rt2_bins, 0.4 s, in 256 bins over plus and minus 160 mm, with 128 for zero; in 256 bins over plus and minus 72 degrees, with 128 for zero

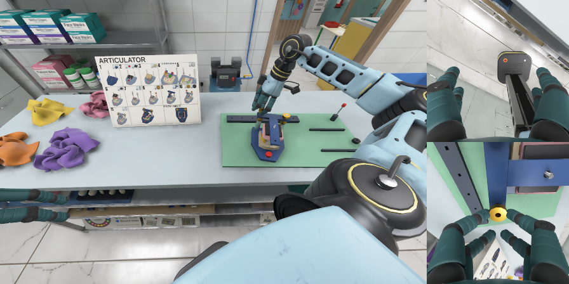R 427 -460 145, 17 18 -97, -71 70 1, 22, tips 19 -18 131, 19 19 131, -19 12 129, -19 -11 129. L 350 216 214, 0 0 -100, 0 -100 0, 112, tips 19 66 131, 19 -66 131, -19 -66 131, -19 66 131. Base. Head -33 50. Camera 117 -44 512, 54 -35 -76, -55 -84 0

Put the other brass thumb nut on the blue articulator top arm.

0 129 128 123 128 128 128 240 128 127 128 128 130 129 128 128 128 128 128 128 128 128 128 128 128 128 0 128 128 128 128 128 128 128 128 128 128 128 128 128 128 128 128 128
